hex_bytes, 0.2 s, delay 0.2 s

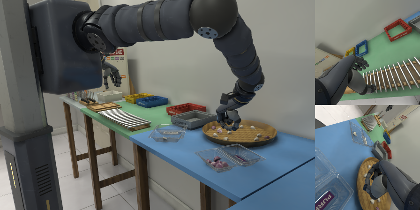R 242 292 830, 19 97 12, -54 -1 84, 0, tips 17 40 107, 19 52 109, 6 43 74, -10 40 66, -22 39 59. L -246 167 1282, 0 100 0, -65 0 -76, 60, tips 15 -10 124, 21 -84 125, 4 -84 125, -12 -85 122, -27 -87 109. Camera 352, -1 22 98, 100 5 0

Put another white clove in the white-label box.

7B38868177DD83677BFFA7F07A081D7EB88080D80080080080080080080080080080080080080080080060E800800800800800800800800800800800800800800800
